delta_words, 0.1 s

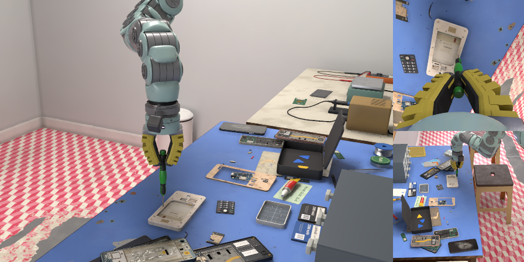R -61 354 823, 1 100 -1, -100 1 -7, 7. Camera 472, 1 33 94, 100 -3 0

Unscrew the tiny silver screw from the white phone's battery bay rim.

R up 3 cw 11 close 6
